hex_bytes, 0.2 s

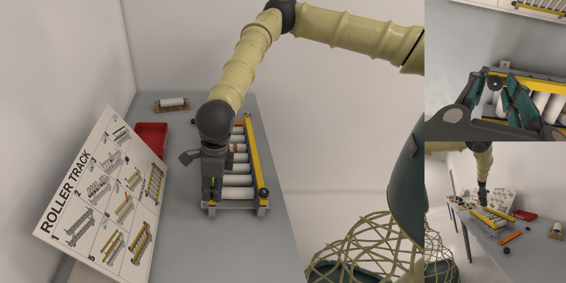R 11 556 474, 0 100 0, 11 0 99, 37. Base. Camera 665, 1 63 77, 100 -2 0

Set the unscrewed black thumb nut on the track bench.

8028057FF8177F0D06AC4800800800
